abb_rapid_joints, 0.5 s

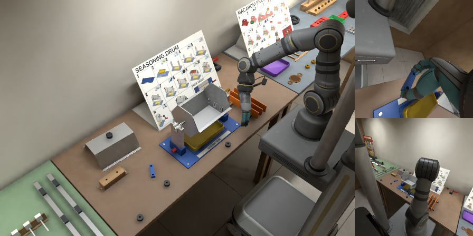R joints 13 5 35 130 37 63 -129, 264 185 118, 1 1 -100, -62 78 0, 53, tips 13 6 104, 20 71 105, 6 71 105. Torso joints 519. Base. Camera -240 1039 1116, 50 -48 -72, -69 -72 -1
MoveAbsJ [13.3,4.9,35.1,130.2,37.4,62.6,-129.1], vmax, fine, tool0;
g_MoveTo 52.5;
Set_thumb [12.7,5.9,104.3];
Set_index [20.0,70.8,105.3];
Set_middle [5.8,71.3,104.9];
Set_torso [518.8];
Set_base [0.0,0.0,0.0];

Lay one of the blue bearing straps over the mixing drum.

MoveAbsJ [7.9,21.5,36.7,91.4,11.9,98.9,-137.8], vmax, fine, tool0;
g_MoveTo 38.1;
Set_thumb [13.9,26.8,102.0];
Set_index [18.9,59.8,104.2];
Set_middle [5.4,61.1,103.1];
Set_base [0.0,-0.2,0.0];
